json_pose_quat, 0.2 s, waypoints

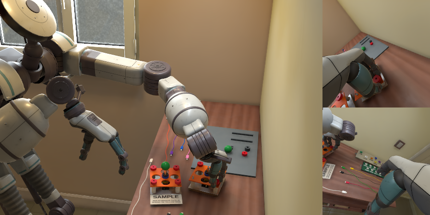R 619 -331 318, 0 0 -100, 100 0 0, 119, tips 21 -14 152, 30 130 154, 6 130 155. L 875 47 71, 0 1 -100, -5 -100 -1, 24, tips 22 -36 153, 34 -80 154, 9 -82 154. Base. Camera 1216 -1279 1059, -35 82 -45, 92 40 1
{"right": {"position": [0.619, -0.331, 0.318], "rotation": [0.000, 0.707, 0.707, 0.000], "gripper": 0.119, "thumb": [0.021, -0.014, 0.152], "index": [0.030, 0.130, 0.154], "middle": [0.006, 0.130, 0.155]}, "left": {"position": [0.875, 0.047, 0.071], "rotation": [0.006, -1.000, 0.026, 0.000], "gripper": 0.024, "thumb": [0.022, -0.036, 0.153], "index": [0.034, -0.080, 0.154], "middle": [0.009, -0.082, 0.154]}, "base": [0.000, 0.000, 0.000]}

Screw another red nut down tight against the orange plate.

{"right": {"position": [0.618, -0.331, 0.319]}, "left": {"rotation": [0.008, -1.000, 0.027, -0.001], "gripper": 0.011, "thumb": [0.023, -0.048, 0.150], "index": [0.033, -0.073, 0.153], "middle": [0.009, -0.076, 0.152]}}
